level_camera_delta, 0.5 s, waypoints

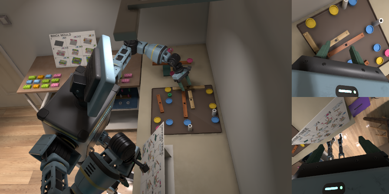R -164 871 367, 0 100 0, -40 0 -92, 110. L 137 1125 1051, 35 87 -34, -70 0 -72, 62. Base. Camera 1274, -9 75 66, 99 12 0

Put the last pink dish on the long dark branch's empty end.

R500500500 L427543363499569501500
